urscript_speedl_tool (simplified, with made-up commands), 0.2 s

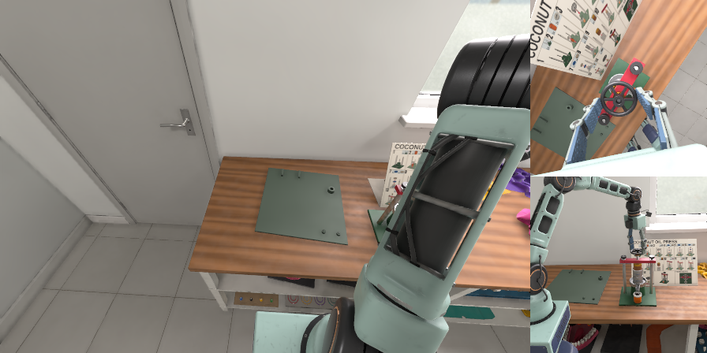R 549 448 447, 8 99 7, 65 0 -76, 75. Base. Camera 738, 0 71 71, 100 0 0

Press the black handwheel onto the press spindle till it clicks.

speedl(in_tool([0.001, 0.000, -0.014, -0.01, 0.00, 0.04]), a=5)
rq_move(133)
set_base([0.000, 0.000, 0.00])
